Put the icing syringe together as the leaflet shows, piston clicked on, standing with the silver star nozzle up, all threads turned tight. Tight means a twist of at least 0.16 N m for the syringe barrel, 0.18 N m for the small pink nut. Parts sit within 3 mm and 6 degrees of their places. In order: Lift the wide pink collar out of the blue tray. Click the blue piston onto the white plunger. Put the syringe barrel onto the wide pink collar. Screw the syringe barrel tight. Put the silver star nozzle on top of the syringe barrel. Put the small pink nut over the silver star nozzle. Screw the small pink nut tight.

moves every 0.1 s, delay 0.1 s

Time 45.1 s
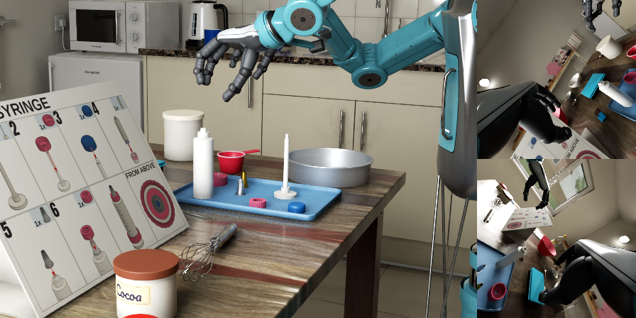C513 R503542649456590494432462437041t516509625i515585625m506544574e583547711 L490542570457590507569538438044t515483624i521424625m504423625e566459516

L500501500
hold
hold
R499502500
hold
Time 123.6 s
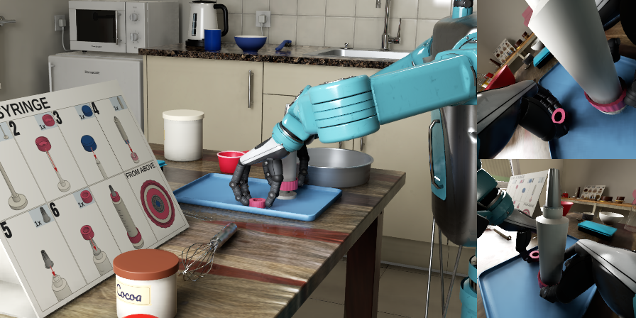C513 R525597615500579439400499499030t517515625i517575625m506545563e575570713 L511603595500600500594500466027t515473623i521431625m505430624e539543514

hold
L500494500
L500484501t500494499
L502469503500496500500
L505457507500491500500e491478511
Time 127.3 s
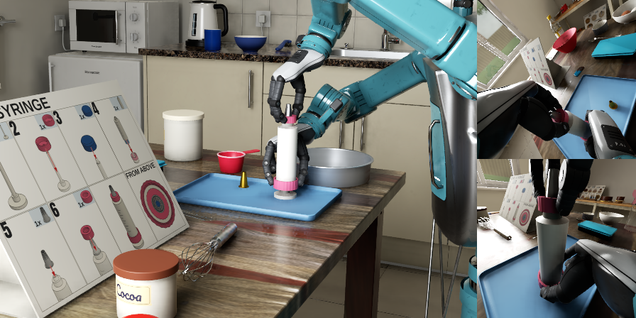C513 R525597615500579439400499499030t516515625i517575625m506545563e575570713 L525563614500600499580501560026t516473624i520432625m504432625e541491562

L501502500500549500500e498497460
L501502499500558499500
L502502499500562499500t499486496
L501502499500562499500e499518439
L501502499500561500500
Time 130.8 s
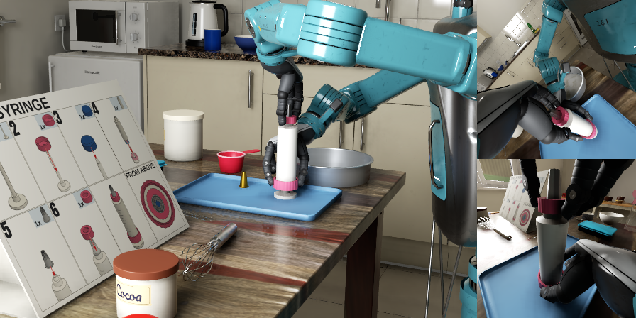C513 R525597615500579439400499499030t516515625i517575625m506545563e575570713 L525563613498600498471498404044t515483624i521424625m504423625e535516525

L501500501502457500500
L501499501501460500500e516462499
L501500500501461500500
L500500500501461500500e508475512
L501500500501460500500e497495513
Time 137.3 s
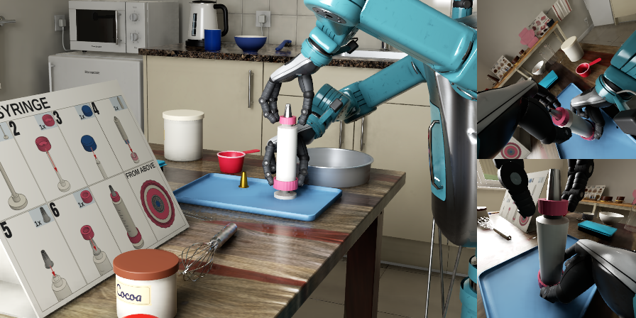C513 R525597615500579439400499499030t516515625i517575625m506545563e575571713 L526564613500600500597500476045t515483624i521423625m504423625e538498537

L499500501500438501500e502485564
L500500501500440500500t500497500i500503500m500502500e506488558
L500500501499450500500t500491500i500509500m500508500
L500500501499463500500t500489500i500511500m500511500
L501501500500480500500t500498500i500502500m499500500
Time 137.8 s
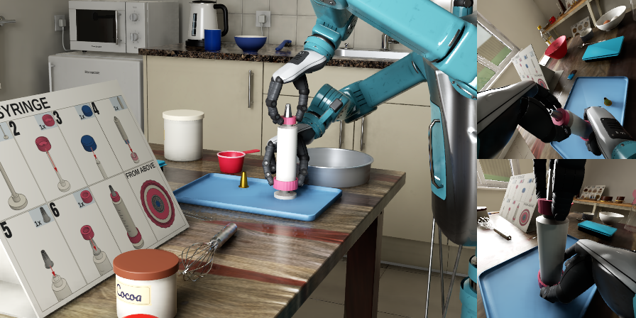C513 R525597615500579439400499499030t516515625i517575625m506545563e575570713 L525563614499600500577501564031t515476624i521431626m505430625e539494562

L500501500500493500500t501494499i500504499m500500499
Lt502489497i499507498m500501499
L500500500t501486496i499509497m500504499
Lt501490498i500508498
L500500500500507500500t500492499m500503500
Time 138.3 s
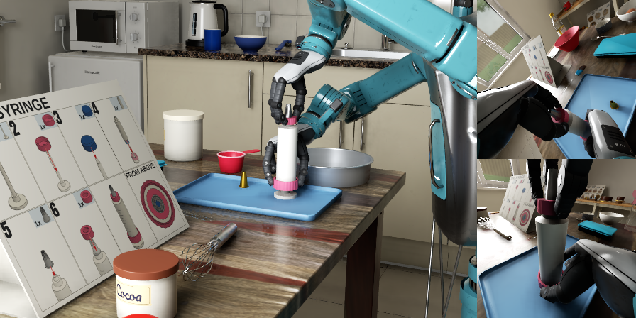C513 R525597615500579439400499499030t516515625i517575625m506545563e575570713 L526564614499600500573501569027t515473624i521431625m504430624e539494563

L500500500500518500500
L500500499500534500500e500495475
L500500499500548499500t500491498
L500500499500558499500t501490497
L500501499500561500500t501488497i499509498e499511440
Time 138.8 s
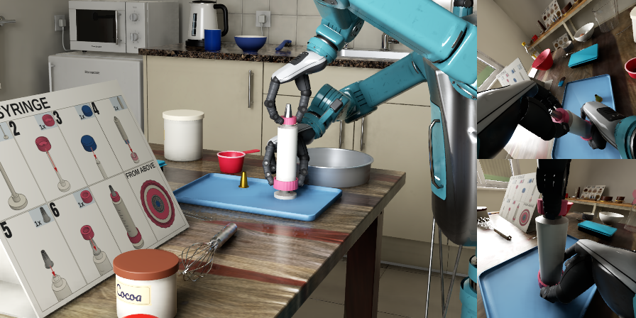C513 R525597615500579439400499499030t516515625i517575625m506545563e575570713 L526564614500600500599500510027t515474624i522431625m504431625e538494548

L501500499500561500500t501487497i499510498m500503499
L501500499500560500500t500486497e505520441
L499500499500556500500t500486496i499512497m500504498e508516452
L499500499500550500500m500505499
L499500499500546499500
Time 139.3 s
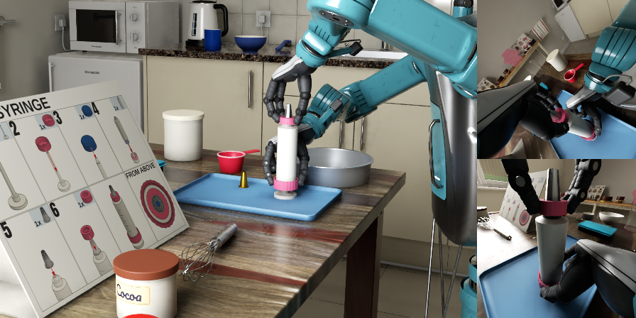C513 R525597615500579439400499499030t516515625i517575625m506545563e575570713 L526564613498600499561500421027t515473624i521431625m504431625e541502522

L498500499500543499500
L498500499500542499500e495520494
L498500500500541499500
L498500500500544499500
L499500500500549500500e484526521
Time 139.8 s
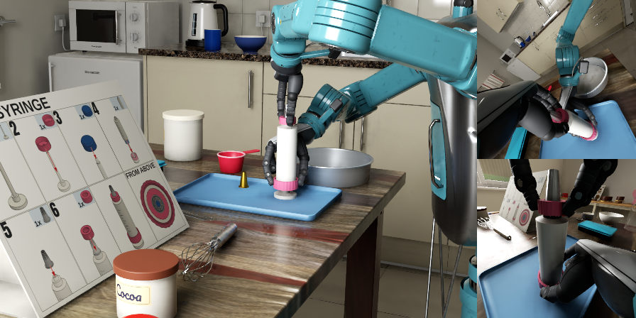C513 R525597615500579439400499500030t516515625i517575625m506545563e575570713 L526564613499600499498499400027t515474624i521432625m504432625e539510519

L499500501500554500500
L499500501499558500500e482516545
L499500501499561500500
L499500501499562500500e489506558
L499500501499557500500
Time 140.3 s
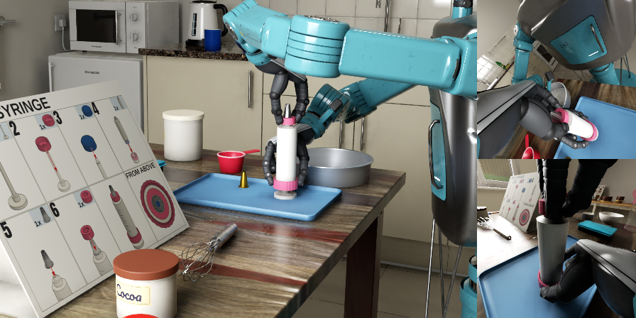C513 R525597615500579439400499500030t516515625i517575625m506545563e575570713 L525564613500600500409500457027t515474624i521432625m504432625e530522542

L500500501499546501500
L500500500499532501500t500491498i500507499m500503499e500497531
L499500500498516501500t500498500i500501500m500501500
Lt500501500i500499500m500499500
Lt500501500i500499500m500498500
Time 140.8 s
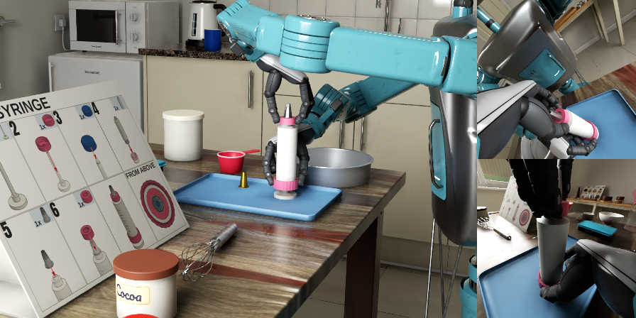C513 R525597615500579439400499500030t516515625i517575625m506545563e575570713 L525564614500600500400500505029t515475624i521431626m504431625e529522556

Lt500502500i500498500m500497500
Lt500502500i500498500m500497500
L500500500500496500500t500507500i500493500m500494500
L500500500500484500500i500494500
L500501499500470500500m500496500
L500501499501454501500e502498455
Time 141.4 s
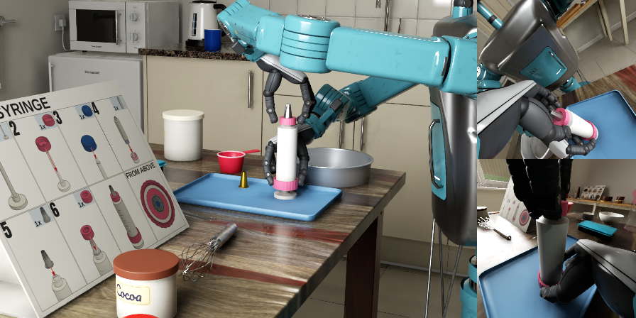C513 R525597615500579439400499499030t516515625i517575625m506545563e575570713 L525564614499600499401499490043t515482624i521423626m503424625e529522551

L500500499501444501500
L500499499501439500500m501500500e512491442
L500499499502439500500
L501499499502440500500e519480454
L501500500502443500500e521467466
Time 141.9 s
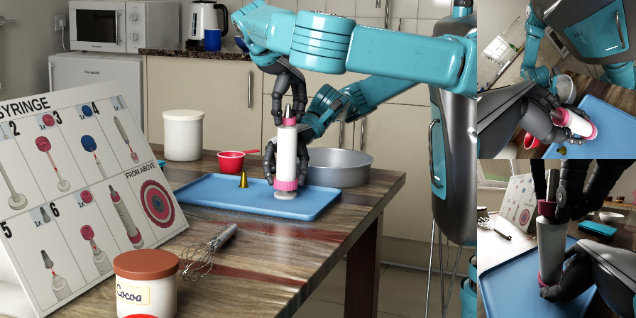C513 R525597615500579439400499499030t516515625i517575625m506545563e576570713 L525564613498600498455498411045t515483624i521423626m504423625e535517524

L501500501502450500500
L501499500502456500500
L501499500501459500500
L501500500501459500500
L501500501500459500500e501485513
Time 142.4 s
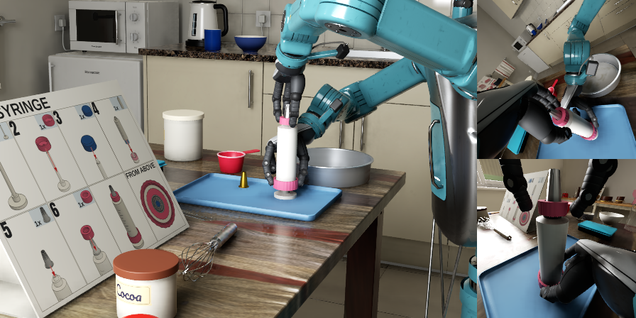C513 R525597615500579439400499499030t516515625i517575625m506545563e575570713 L525564613499600499530500405045t515483624i521423626m504423625e542502520

L500500501500456500500e491501517
L499500501501449500500
L500500501501442500500
L500500502501439501500
L500500502500438501500e498485564
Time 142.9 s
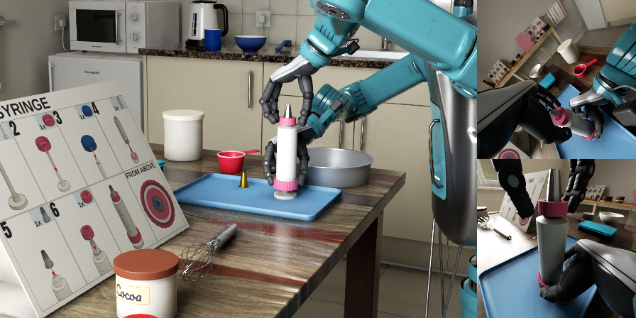C513 R525597615500579439400499499030t516515625i517575625m506545563e575570713 L526564613500600500595500470045t515483624i521423626m504423625e539495539

L499500501500438501500
L500500501499441500500t500496500i500505500m500504500e506491556
L501500500499452500500t500490500i500511500m500509500
L501500500499467500500t500498500i500502500m500501500
L500500500500483500500t500493499i500504499m500502499
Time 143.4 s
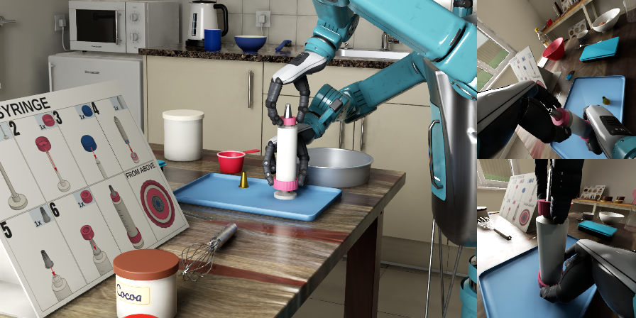C513 R525597615500579439400499499030t516515625i517575625m506545563e575570713 L526564614499600500582501557037t515479624i521428626m505427625e540492560

Lt501489498i500507498m500503499
Lt501484496i500511497m500506498
Lt501489497i500508498m500504499
Li499509498m500503500
L500500500500509500500t501490498e502495495
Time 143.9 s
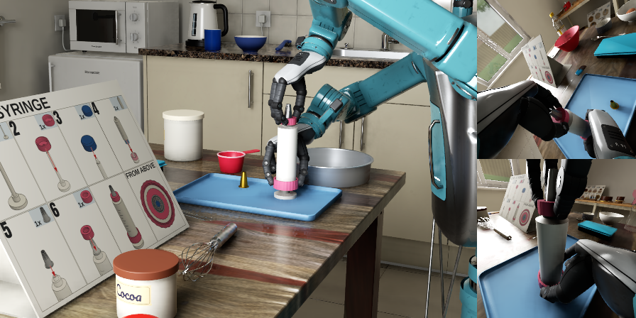C513 R525597615500579439400499499030t516515625i517575625m506545563e575570713 L526564614499600500573501569027t515473623i521431625m504431624e540493564

L500500500500521500500
L500500499500537499500t500492499i500508499m500502500
L500501499500551499500
L500501499500559500500t500490498i500508498m500502499e498504445
L500501499500561500500t500488497i500509498
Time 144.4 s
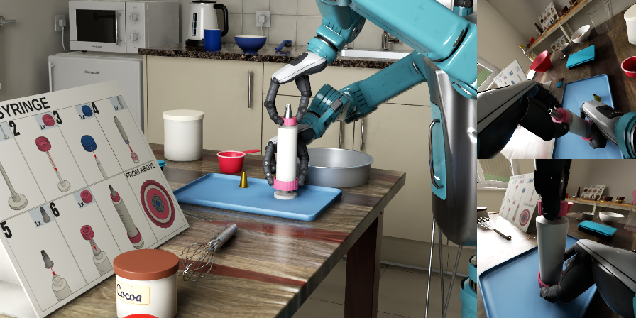C513 R525597615500579439400499499030t516515625i517575625m506545563e575570713 L526564614499600500599501516027t516474624i521431625m504432625e540492553

L500501499499561499500t500487496i499510497m500503499
L500501499499559499500e503522442
L499501499500555500500t500486496i499511497m500504499e507517455
L499500499501548500500
L498500499501544499500e502517480
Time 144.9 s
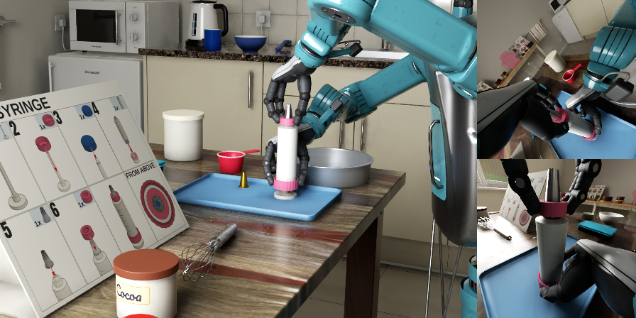C513 R525597615500579439400499499030t516515625i517575625m506545563e575571713 L526564613498600499559500419026t515473624i521431625m504432625e541501522

L498500500500541499500e499515487
L498500500500540499500
L499500500500540499500
L498500500500544500500e486529510
L499500500499549500500
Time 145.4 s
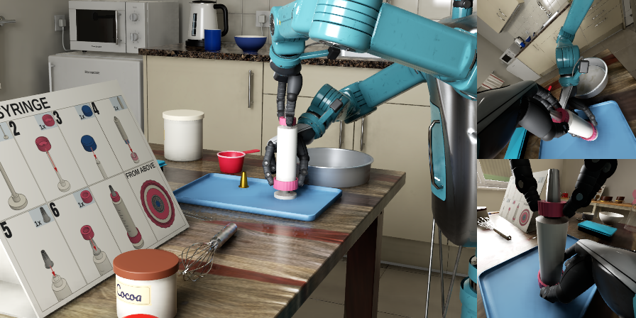C513 R525597615500579439400499500030t516515625i517575625m506545563e575570713 L525564613499600499489499401026t515473624i521431625m504432625e537512520

L499501501499553500500
L499501501500558500500e482518543
L499500501500561500500
L499500501499562500500e489506558
L500500501499557500500
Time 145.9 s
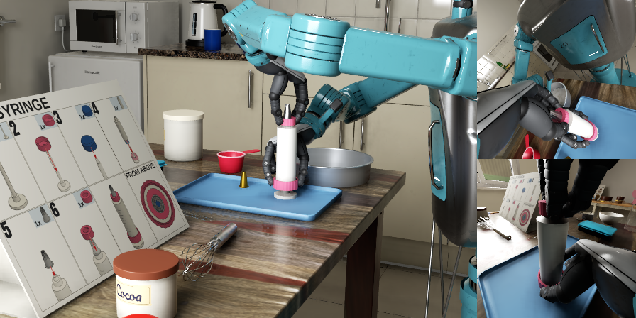C513 R525597615500579439400499500030t516515625i517575625m506545563e575570713 L525564613500600501410500457026t515473624i521431625m504432625e530522542

L500500501499546501500
L500500501499532501500t500491498i500507498m500503499e500498532
L500500500498516501500t500499500i500501500m500501500
Lt500501500i500499500m500499500
L499500500499501501500t500501500i500498500m500498500
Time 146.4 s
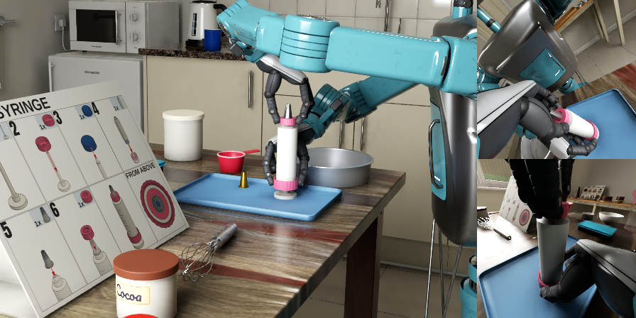C513 R525597615500579439400499500030t516515625i517575625m506545563e575570713 L525564614500600500400500505029t516475624i521430625m504432625e529522556

Lt500501500i500498500m500497500
Lt500502500i500498500m500497500
Lt500507500i500494500m500494500
Lm500494500
Lt500506500i500497500
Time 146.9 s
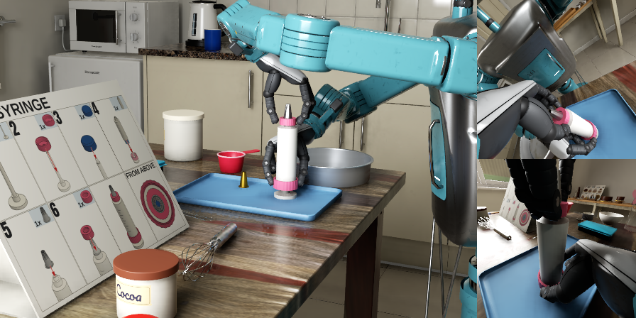C513 R525597615500579439400499499030t516515625i517575625m506545563e575570713 L525564614500600499400500505040t516480624i521424625m504425625e529521556

L500500500500499500500
L500500499500491500500
L500500499500479500500
L500501499501464501500e500499466
L500501499501452501500
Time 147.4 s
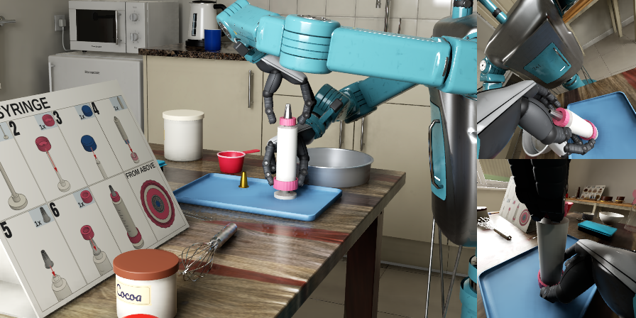C513 R525597615500579439400499499030t516515625i517575625m506545563e575570713 L525564614499600499403499477045t515483624i521423625m504423625e529522549

L500500499501445500500e508493446
L500500499501443499500
L500500499501443500500
L500500499501443500500e518480459
L501499500502448500500
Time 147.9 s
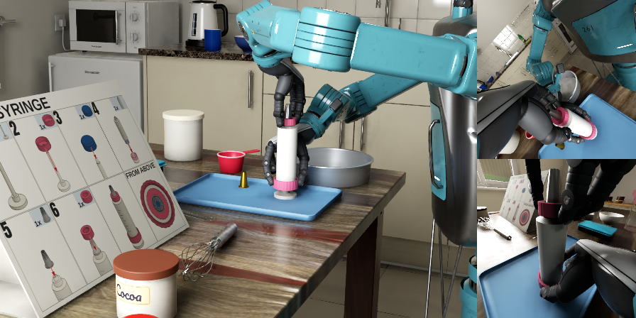C513 R525597615500579439400499499030t516515625i517575625m506545563e575570713 L525564613499600498457498410045t516483624i521423625m504423625e533518528

Re500500500 L501499500502453500500e519463482
L501500500501457500500
L501499500501459500500
L501500501501461500500
L500500500501460500500e502487511
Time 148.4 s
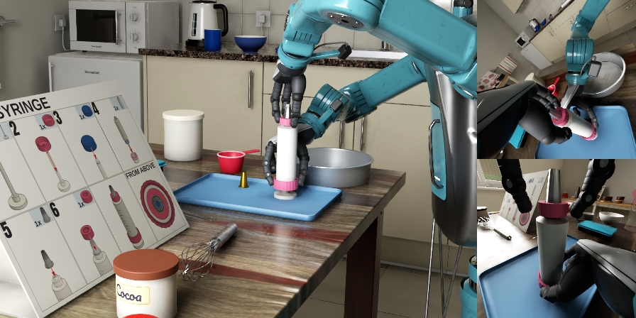C513 R525597615500579439400499499030t516515625i517575625m506545563e575570713 L526564613499600499542500409045t515483624i521423625m504423625e543498521

L500500501500455500500e491503517
L500500501501449500500
L500500502501446501500
L500499502500444501500e496481554
L499500501500443500500
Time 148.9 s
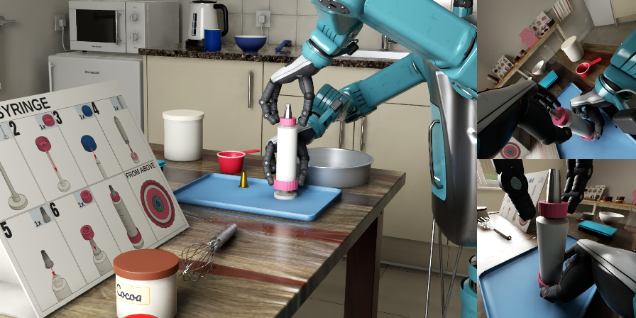C513 R525597615500579439400499499030t516515625i517575625m506545563e575570713 L526564613500600500594500465045t516483624i521423625m504423625e540496532

L499500501500442500500e502487559
L500500500500442500500
L501500501499442500500e506496552
L500501501499443500500
L500500501500445500500t500497500i500503500m500502500
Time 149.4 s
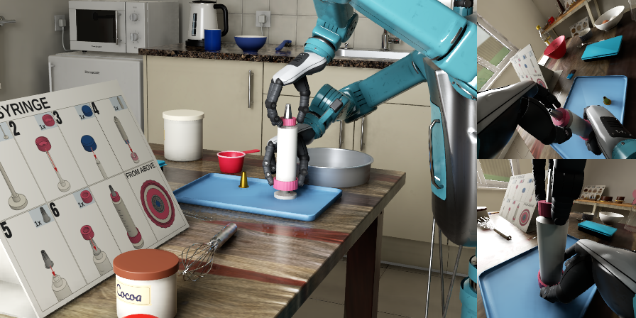C513 R525597615500579439400499499030t516515625i517575625m506545563e575570713 L525564614499600500572501570045t516483624i521423625m504423625e541491564

L500500500500455500500t500491500i500508500m500508500e497514523
L500500500500467500500t500488500i500511500m500511500e493518513
L500501500500482500500t500497500i500502500m501500500
L500501500t500492499i500505499m500501500
Lt501487497i500508498m500502499
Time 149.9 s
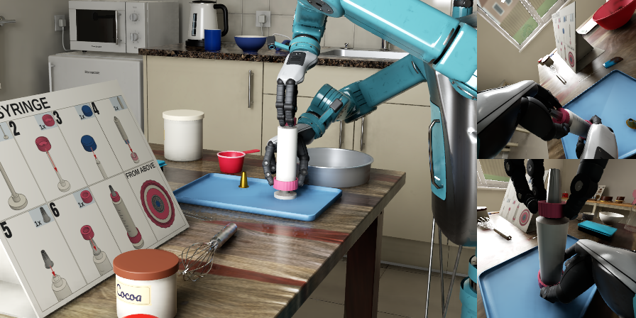C513 R525597615500579439400499499030t516515625i517575625m506545563e575570713 L525564614499600500529500596030t515475624i521430625m504429625e540497570

Lt502486497i500510498
L500501500500500500500t502486496i499512497m500505499
hold
Li499512497
L499500500
L499500500500502500500t502483495i499514496m500505498
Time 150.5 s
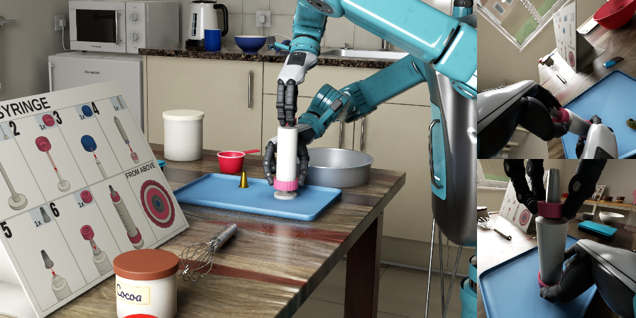C513 R525597615500579439400499499030t516515625i517575625m506545563e575570713 L526564614499600500529500596026t515473624i521431625m504432625e540497571

L500500500500511500500t503475492i499519494m501507498
L500500500500524500500t504474491i499520494e502492491
L500500500500539500500t503473491m501507498
L500500499499550500500
L500500499499556500500e499491463
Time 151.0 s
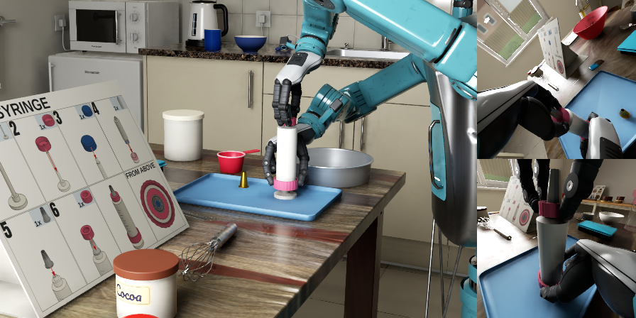C513 R525597615500579439400499499030t516515625i517575625m506545563e575570713 L526564614499600500565501576025t516473624i521431625m504433625e540494563

L500501499500557499500
L500501499500557499500
L500501499500557499500e499507444
L500501499500557500500
L500501499500557500500
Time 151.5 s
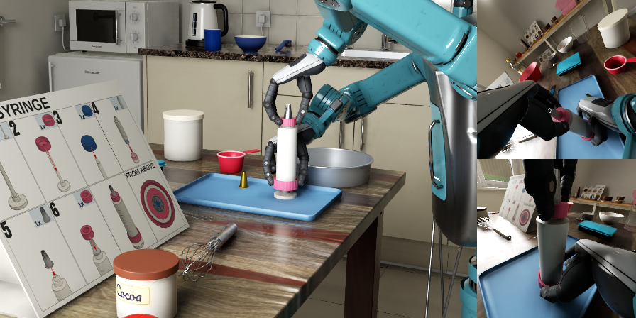C513 R525597615500579439400499500030t516515625i517575625m506545563e575570713 L526564614499600499599501484025t516473624i521431625m504433625e539495538

L499501499500555499500e505521450
L499501499500552499500
L499500499500548499500
L498500499500544499500
L498500500500543500500e494528491
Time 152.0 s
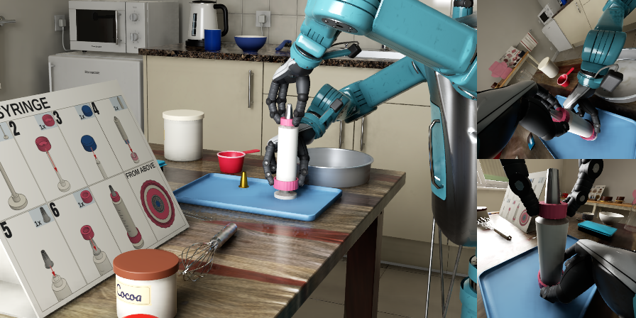C513 R525597615500579439400499499030t516515625i517575625m506545563e575570713 L526564613499600499546500411025t516473624i521431625m504433625e540506519

L498500501500545500500e487544499
L498501500500547500500e484547509
L499501499499550500500
L499501500499554500500
L499500501500554500500
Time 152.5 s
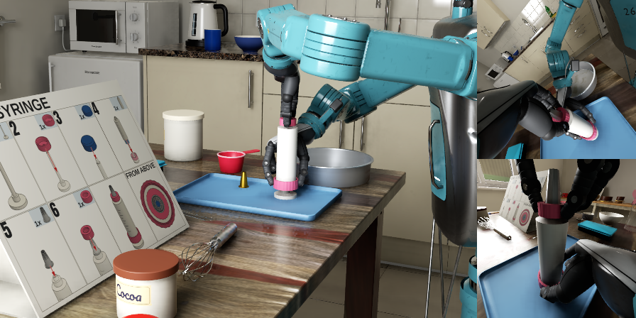C513 R525597615500579439400499500030t516515625i517575625m506545563e575570713 L525564613499600499466499406025t516473624i521431625m504433625e533524526

L499500501500549500500
L500500501499541500500e492502537
L500500501499533501500
L500500500499527501500e497494526
L500501500499523500500t498474490i500521493
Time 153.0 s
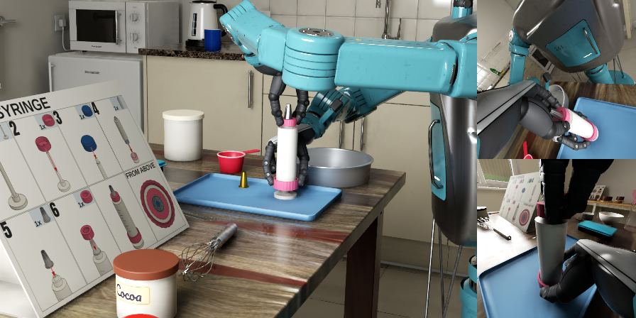C513 R525597615500579439400499500030t517515625i516575625m506545563e575570713 L525564614499600500411500454025t519473624i520431625m504434624e529526543

L500500500499519500500
Rt499529493 L500501500500515500500
L500500500500510501500t495474490m500505498e500496508
L500500500
L500500500499502500500
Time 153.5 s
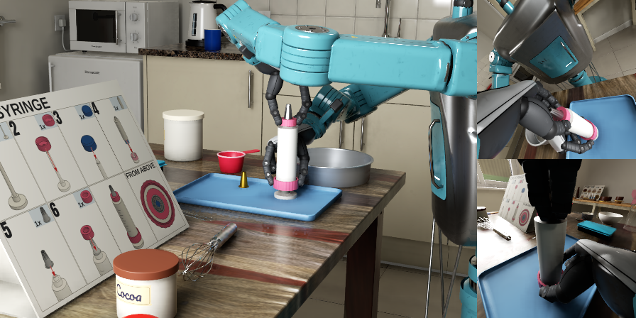C513 R525597615499579439400499500030t518515625i516575625m506545563e575570713 L525564614499600500402499479024t520472624i520431625m504435624e529525549

hold
L500500500500501500500t493474490
Rt497529493 L500500500500502501500
L499500500500509500500
L500500500500516500500
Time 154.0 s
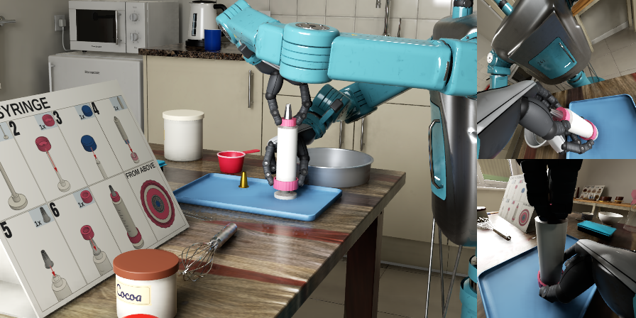C513 R525597615499579439400499500030t518515625i516575625m506545563e575570713 L525564614499600500402499481024t519472624i520431625m503435624e529525551

L500500501500519500500
L500500500500518500500t492475490e501493515
Rt496528493 L500500500500512500500
hold
hold
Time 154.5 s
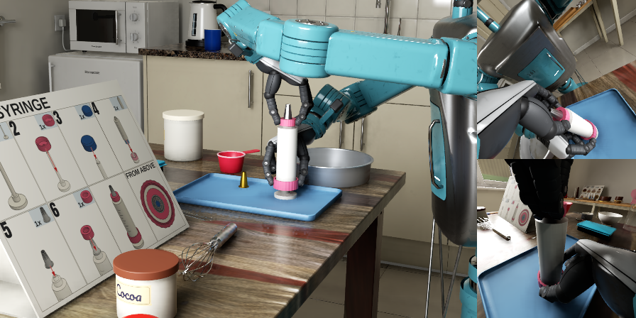C513 R525597615499579439400499501030t518515625i516574625m506545563e575571713 L525564614500600500400500506024t520472624i521431625m503435624e529524556

Lt496483495i500515496m501503499
Lt498495499i500505499m500501500
Lt500501500i500499500m500499500
Rt495527494 Li500498500m500498500
Lt498501500i500498500m500498500
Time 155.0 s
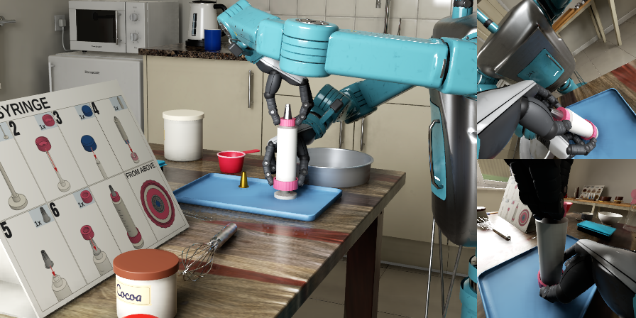C513 R525597615499579439400499500030t517515624i516575625m506545563e575571713 L525564614500600500400500506026t522473624i521430626m503434624e529524556

Rt498521496i502481496 Lt498502500i500498500m500497500
Rt500507499i500493499 Lt497507500i500495500m500493500
R501501501t501499500i499500500 Lt496513500i500491500m501487500
Rt501498500i499501500 Lt496510500i500494499m501490500
R500500500t501498500i500501500 Lm501495500
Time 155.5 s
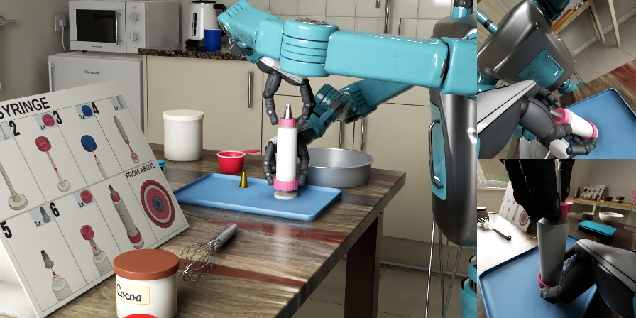C513 R525597615500579439400499500031t516514624i516576625m506545563e575570713 L525564614499600500400499507041t518480624i521423626m503425625e529524557

R500499500t500498500i500501500 Lt498501500
Rt500495500i500505500m500500502 L500499500t499502500i500498500m500498500
Rt500492500i500510500m500499505 L500490500t499505501i500495501m500495501e501489501
Rt499494500i499508500m500500506 L501480499500499501500t500505500e503479498
R500498502t499497500m500500506 L505470496501494502500t500503500e503477489
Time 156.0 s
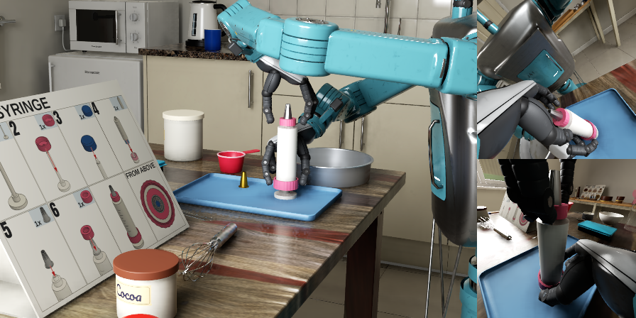C513 R525597615500579439400500499042t516507624i516585625m506544566e575570713 L525562614499600500400499507057t515489625i521417625m504417625e530519556

R500496503m500500506 L510466492504488503500e504478473
R500494504 L515473489508478506500e504487454
R500492505t500501500m500499503 L518483486511470508500e507496439
R500490508 L520491484513466508500e513502431
R500486511 L521494483515466507500e521501429
